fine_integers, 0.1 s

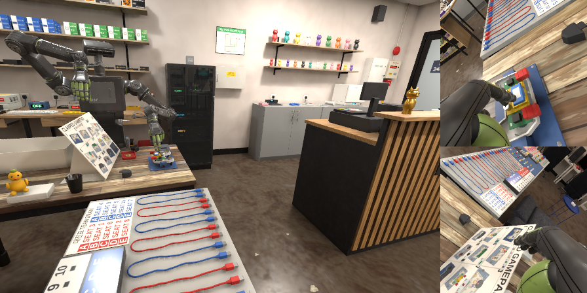R 424 -44 1106, 0 0 -100, 100 0 0, 96, tips 15 -12 123, 21 106 124, 4 106 125, -13 107 122, -28 104 102. L 508 278 829, -1 0 -100, -99 -15 1, 91, tips 15 6 124, 23 -98 127, 6 -101 126, -10 -40 66, -21 -39 59. Base. Camera 1747 138 1244, -86 40 -32, 41 91 4
42417,-4417,110639,22213,22209,-40,9600,1495,-1202,12307,2112,10564,12424,395,10632,12533,-1254,10667,12163,-2815,10435,10223,50767,27824,82890,23809,-20364,-97,9057,1532,615,12439,2344,-9803,12666,613,-10080,12568,-1000,-4024,6583,-2121,-3918,5934,0,0,0

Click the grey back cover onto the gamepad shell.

42389,-4415,110653,22218,22212,-26,9600,1492,-1200,12307,2112,10562,12425,393,10631,12533,-1256,10666,12164,-2816,10434,10224,48351,29246,82400,26248,-17032,-84,8605,1528,448,12437,2364,-9891,12577,614,-9806,12569,-1009,-3950,6509,-2134,-3962,5910,0,1,2
